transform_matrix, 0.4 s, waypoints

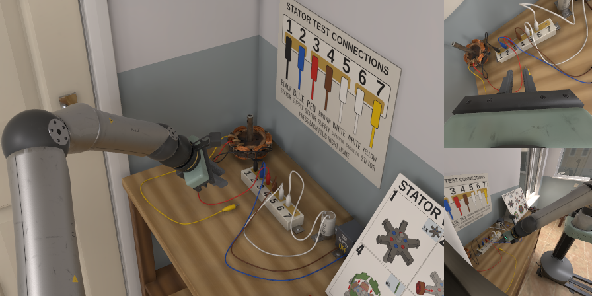R 524 -479 929, 8 -66 -75, -92 25 -31, 21. Camera -467 28 1859, 71 -37 -60, -47 -88 -2
matrix: -0.391 -0.917 0.079 0.524 -0.713 0.247 -0.656 -0.479 0.582 -0.313 -0.750 0.929; gripper: 0.021

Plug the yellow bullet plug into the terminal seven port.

matrix: -0.003 -1.000 -0.006 0.522 -0.565 0.007 -0.825 -0.460 0.825 0.001 -0.565 0.875
